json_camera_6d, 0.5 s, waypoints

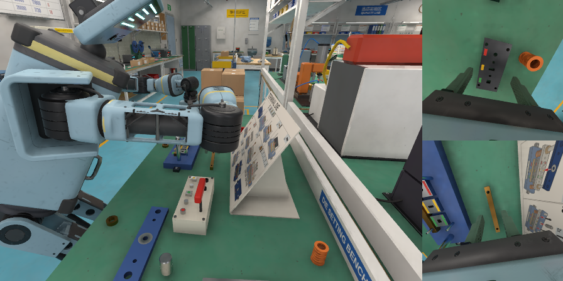R 6 38 870, 0 91 42, 100 3 -6, 38. L -106 -92 1177, 0 91 42, -99 -7 14, 84. Base. Camera 449, 0 -91 -42
{"right": {"position": [0.006, 0.038, 0.870], "rotation": [0.071, -0.421, 0.904, 0.997, 0.032, -0.064], "gripper": 0.038}, "left": {"position": [-0.106, -0.092, 1.177], "rotation": [-0.155, 0.413, -0.898, -0.988, -0.066, 0.140], "gripper": 0.084}, "base": [0.000, 0.000, 0.000]}

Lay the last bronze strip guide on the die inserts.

{"right": {"position": [0.006, 0.067, 0.879], "rotation": [0.073, -0.422, 0.904, 0.997, 0.030, -0.066], "gripper": 0.038}, "left": {"position": [-0.106, -0.091, 1.177], "rotation": [-0.155, 0.413, -0.898, -0.988, -0.066, 0.140], "gripper": 0.084}, "base": [0.000, 0.000, 0.000]}
